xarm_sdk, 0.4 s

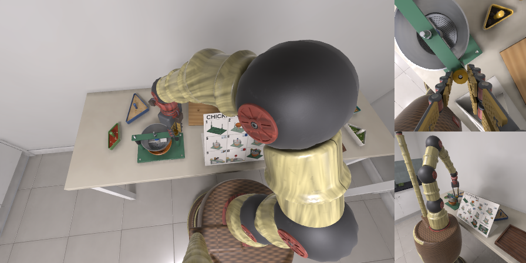R 404 274 181, 0 0 -100, 86 -51 0, 28. Camera 39 192 873, 46 -3 -89, -5 -100 0
arm.set_servo_cartesian([403.8, 273.8, 180.8, 179.9, -0.1, 59.2])
arm.set_gripper_position(178)

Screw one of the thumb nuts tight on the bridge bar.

arm.set_servo_cartesian([404.7, 274.1, 183.1, 179.5, -0.3, 50.5])
arm.set_gripper_position(0)
